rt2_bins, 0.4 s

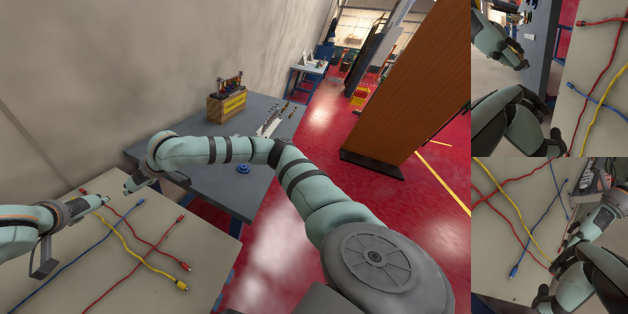R 547 -59 142, 58 -14 -80, 0 98 -17, 12, tips 15 22 90, 14 57 91, 5 36 62. L 550 81 117, 52 23 -82, -40 92 1, 13, tips 14 -22 91, 14 -57 92, 6 -37 62. Base. Head -38 31. Camera 159 -55 533, 58 -52 -63, -60 -79 11

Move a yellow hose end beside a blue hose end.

0 128 128 128 128 128 128 216 128 128 128 128 128 128 128 128 128 192 152 107 128 128 128 215 128 128 128 128 128 128 128 128 128 128 128 128 128 128
